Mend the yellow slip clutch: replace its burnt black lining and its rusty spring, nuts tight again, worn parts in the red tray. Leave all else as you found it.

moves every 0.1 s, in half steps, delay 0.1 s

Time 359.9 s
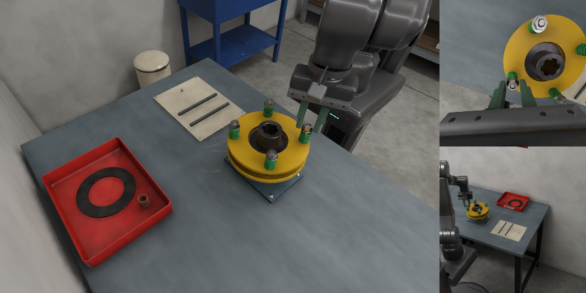C550 R549606349500600500401500517025e591488406

R501498503500384500500
R501498503500384500500
R501500503500382500500
R500500500500382500500
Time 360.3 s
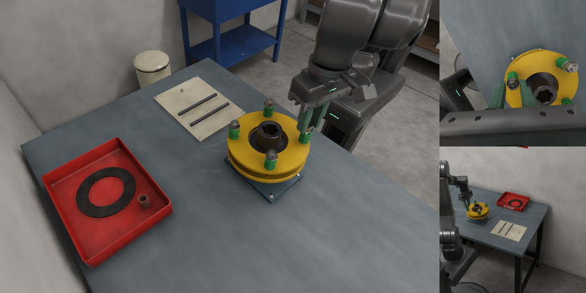C550 R549606349500600500423500436025e591488406

R500500500500384500500
R499498502500384500500
R501498503500384500500
R501498503500384500500
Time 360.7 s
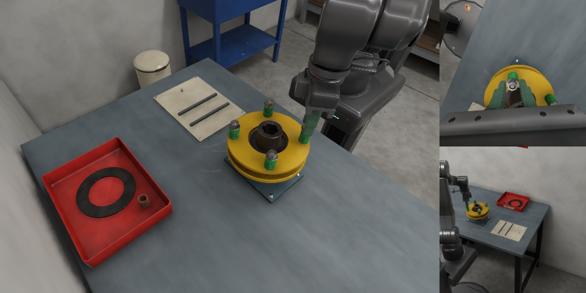C550 R549606349500600500489500401025e591488406

R502500501500390500483
R500500500500430500500
hold
hold
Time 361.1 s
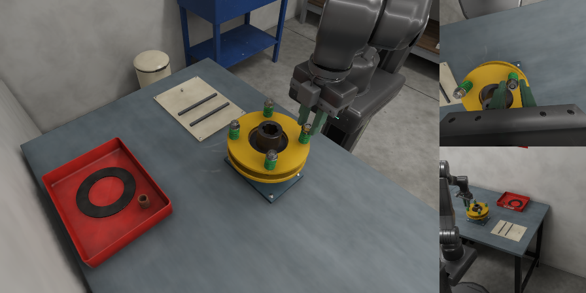C550 R549606350500600500558500419017e591488406

R500498500498508499500
R500500500498548499500
R500500500500592500500
R500500500500614500500
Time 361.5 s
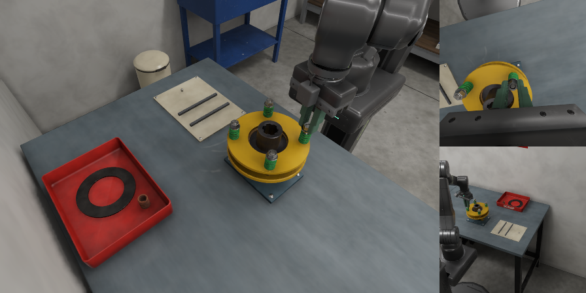C550 R549606349500600500547500412016e591488406

R499500502500616500500
R499500502500616500500
R499500502500616500500
R499500502500618500500
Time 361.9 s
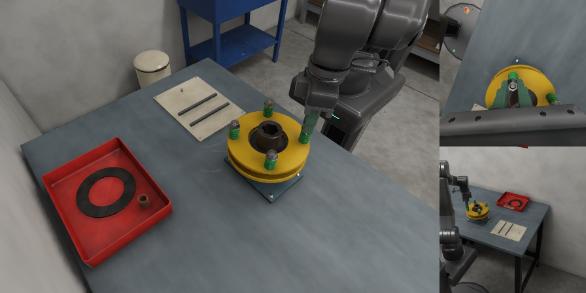C550 R549606349500600500454500411016e591488406

R499500502500618500500
R499500502500616500500
R499500502500616500500
R499500502500618500500
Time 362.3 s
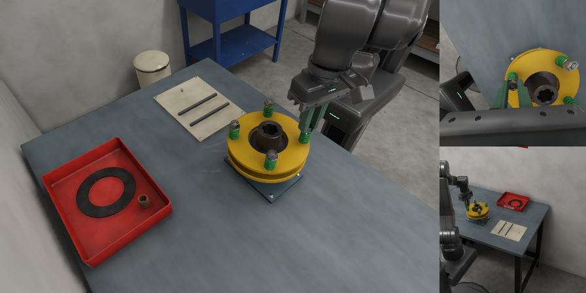C550 R549606349500600500405500467016e591488406

R499500502500618500500
R501500503500616500500
R501500503500616500500
R501500503500618500500
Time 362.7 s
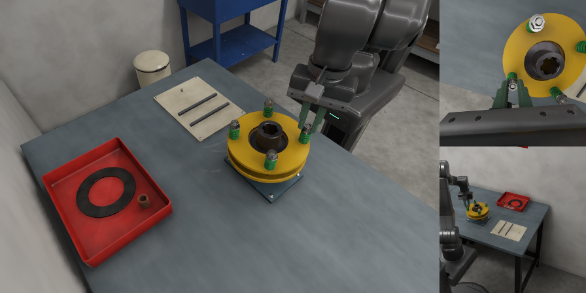C550 R549606349500600500414500551016e591488406

R501500503500618500500
R501500503500616500500
R501500503500616500500
R502500501500616500500
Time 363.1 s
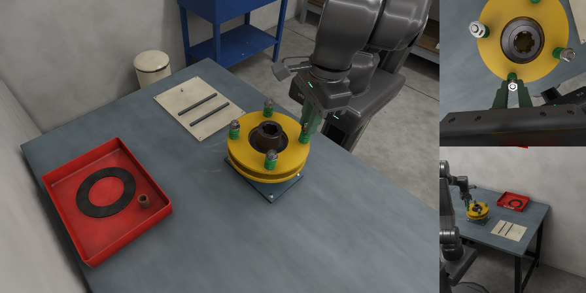C550 R549606349500600500484500599016e591488406

R502500501500618500500
R502500501500618500500
R502500501500616500500
R502500501500616500500
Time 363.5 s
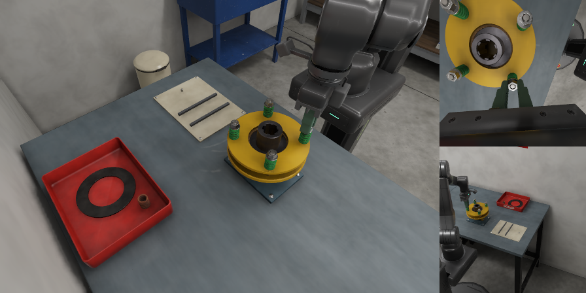C550 R549606350500600500574500568016e591488406

R500500500500610500510
R500500500500570500509
hold
hold
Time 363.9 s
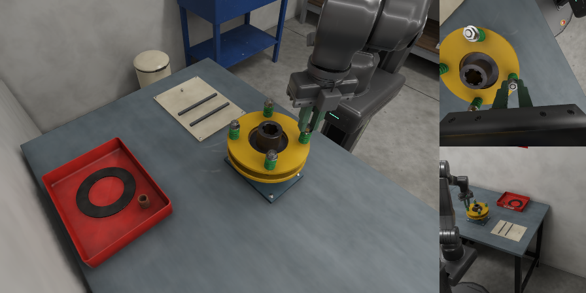C550 R549606350500600500599500511016e591488406

hold
R501498503
R501498503500492500500
R501498503500452500500
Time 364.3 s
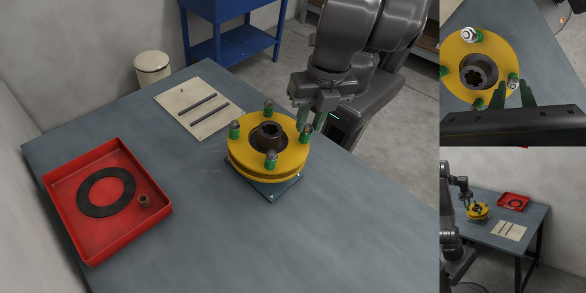C550 R549607349500600500599500511025e591488406

R499500502500408500500
R499500502498388499500
R500500500498384499500
R502498501500384500500
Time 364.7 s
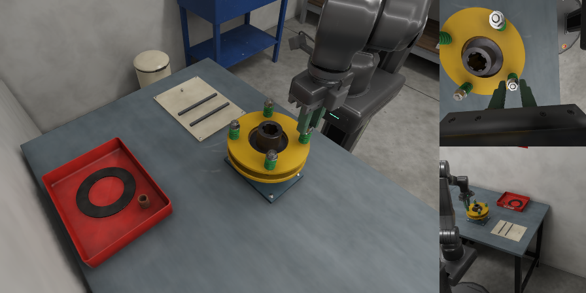C550 R549607349500600500578500563025e591488406

R501498503500382500500
R501498503500382500500
R499500502500384500500
R500500500500384500500
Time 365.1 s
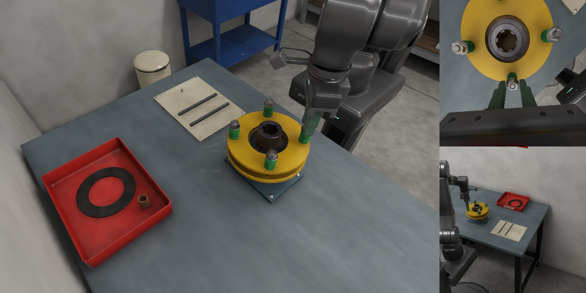C550 R549606349500600500502500600025e591488406

R499500502500384500500
R501498503500382500500
R501498503500382500500
R500500500500384500500
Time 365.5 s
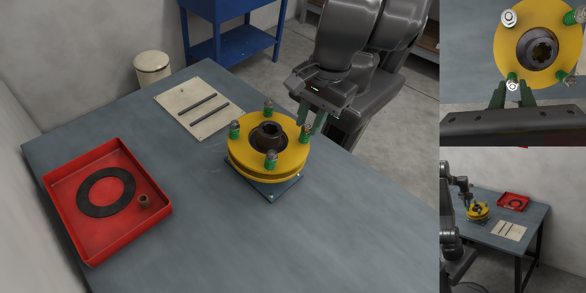C550 R549606349500600500425500566025e591488406

R500500500500384500500
R499500502500384500500
R501498503500384500500
R501498503500382500500
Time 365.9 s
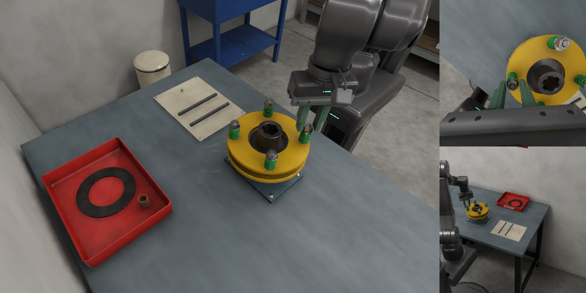C550 R549607349500600500403500474025e591488406

R502498501500382500500
R500500500500384500500
R500500500500384500500
R499500502500384500500
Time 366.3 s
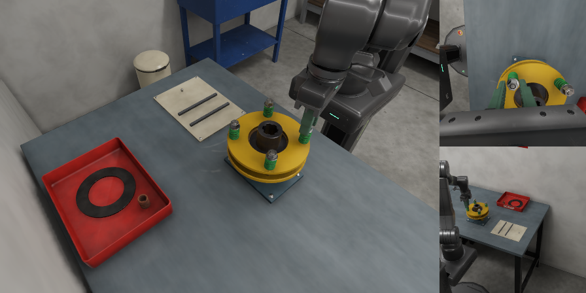C550 R549606349500600500448500414025e591488406

R501498503500384500500
R501498503500382500500
R501500503500390500483
R499500502500432500500
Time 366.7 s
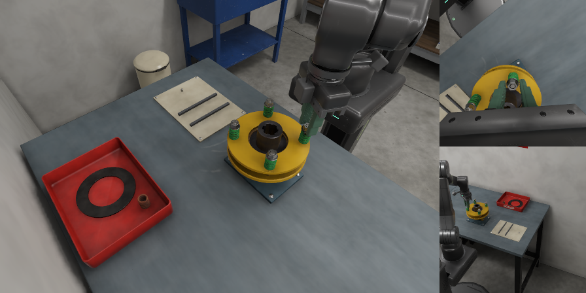C550 R549606349500600500532500405025e591488406

R500500500498476499500
hold
R501498503500500500500
hold
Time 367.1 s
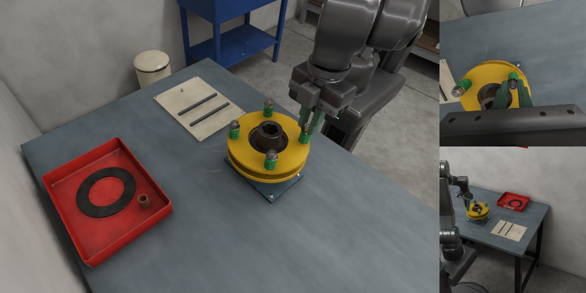C550 R549607349500600500559500420016e591488406

hold
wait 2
R501498503500548500500
R501498503500598500500
R502498501500616500500
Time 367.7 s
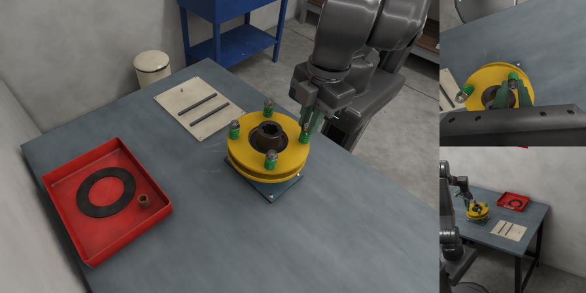C550 R549607349500600500528500404016e591488406

R502498501500616500500
R502498501500616500500
R502498501500616500500
R502498501500616500500
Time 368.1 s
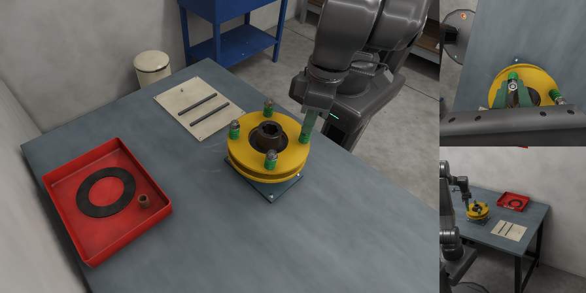C550 R549607349500600500445500417016e591488406

R500498500500618500500
R500498500500618500500
R500498500500616500500
R500498500500616500500
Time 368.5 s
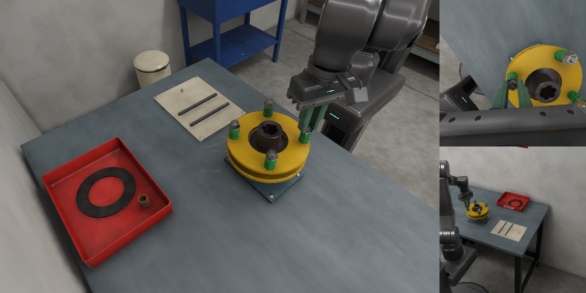C550 R549607350500600500401500489016e591488406

R500498500500618500500
R500498500500618500500
R500498500500616500500
R500498500500616500500
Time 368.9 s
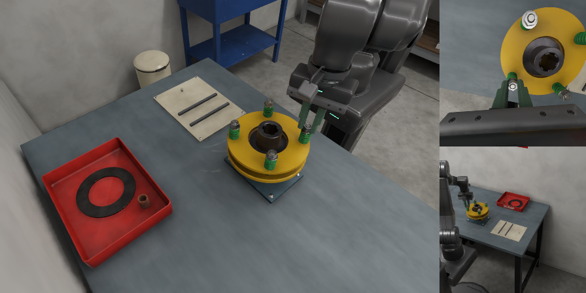C550 R549607350500600500420500561016e591488406

R500498500500618500500
R500498500500618500500
R499498502500616500500
R499498502500616500500
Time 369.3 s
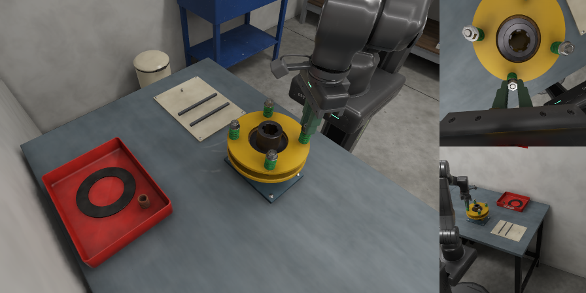C550 R549607349500600500506500600016e591488406

R499498502500618500500
R499498502500618500500
R499498502500616500500
R499498502500616500500
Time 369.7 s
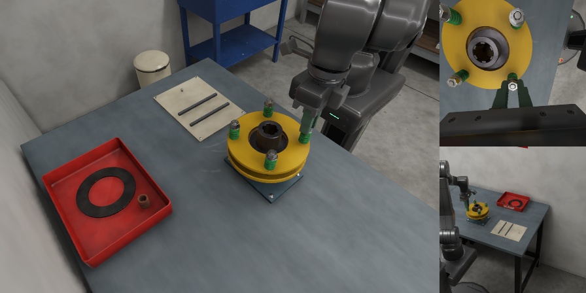C550 R549607349500600500580500559016e591488406

R499498502500608500510
R499498502500568500509
R501498503500526500500
hold
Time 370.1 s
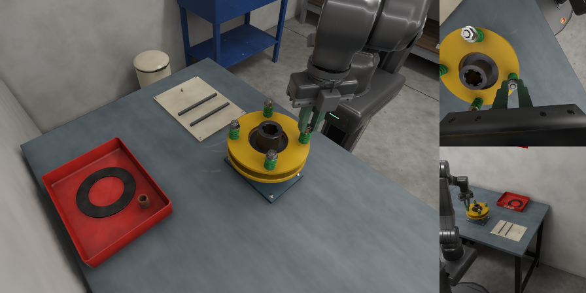C550 R549607349500600500599500511026e591488406

hold
R500500500
R500500500500492500500
R499500502500452500500
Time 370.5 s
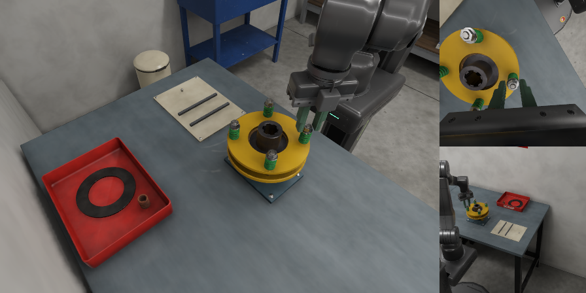C550 R549607349500600500599500512025e591488406

R501500503500408500500
R501500503500386500500
R502498501500384500500
R499498502500384500500
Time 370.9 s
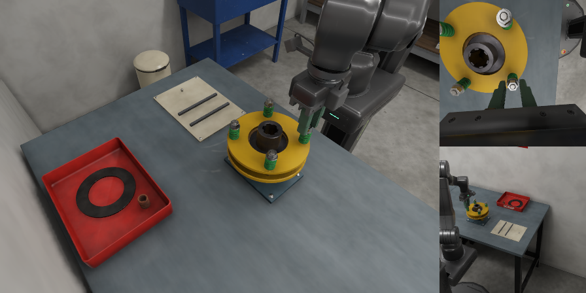C550 R549607349500600500570500571025e591488406

R499498502500382500500
R499500502500382500500
R502500501500384500500
R502500501500384500500
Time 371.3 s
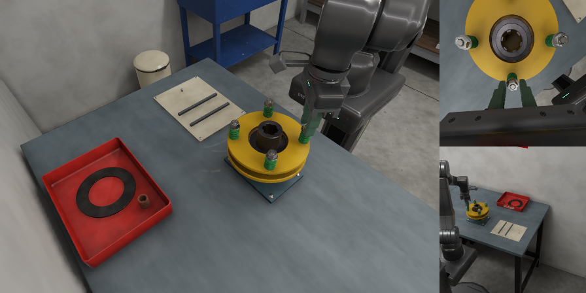C550 R549607349500600500480500598025e591488406

R501498503500384500500
R499498502500384500500
R499500502500382500500
R500500500500382500500
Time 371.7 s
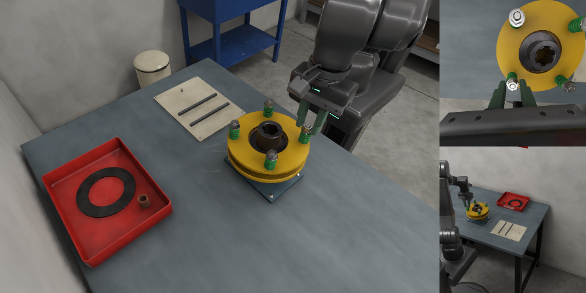C550 R549607349500600500418500557025e591488406

R502498501500384500500
R501498503500384500500
R499500502500382500500
R499500502500382500500
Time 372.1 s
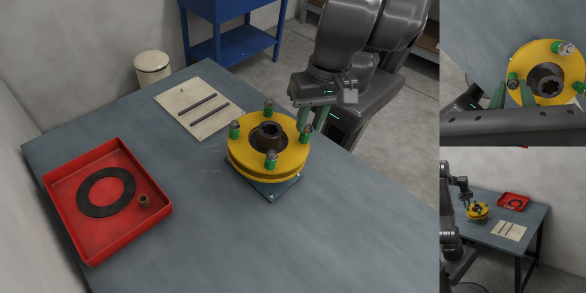C550 R549607350500600500403500474025e591488406

R500500500500384500500
R502498501500384500500
R501498503500384500500
R501498503500384500500
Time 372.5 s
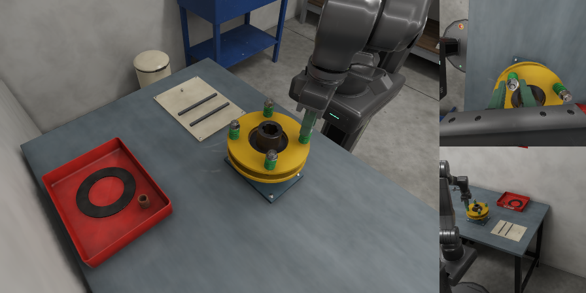C550 R549607349500600500458500409025e591488406

R499500502500384500500
R500500500498382499500
R499500502498390499483
R501498503500432500500
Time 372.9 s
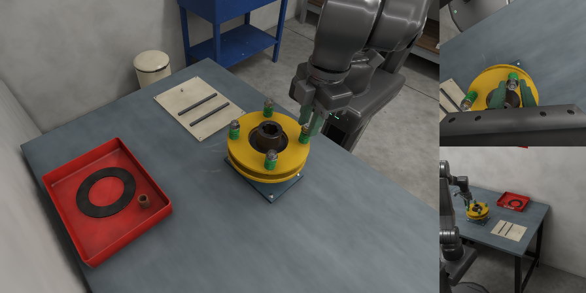C550 R549607349500600500542500409025e591488406

R501498503500476500500
hold
hold
hold
